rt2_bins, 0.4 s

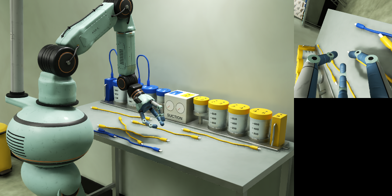R 359 -214 84, -2 -80 -60, 0 60 -80, 34, tips 0 -25 147, 22 13 146, -22 12 146. Base. Camera -971 -1304 676, 72 63 -27, 66 -75 0

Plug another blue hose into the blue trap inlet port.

0 125 123 125 125 130 129 194 128 128 128 128 128 128 128 128 128 128 128 128
